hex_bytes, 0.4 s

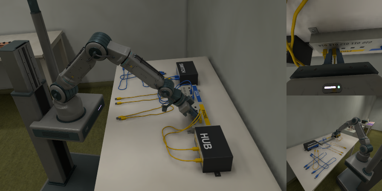R 204 760 970, 66 75 -1, -1 2 100, 13. Base. Camera 816, -4 54 84, 100 8 0

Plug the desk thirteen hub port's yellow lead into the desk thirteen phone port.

800800800800800800C99800800800
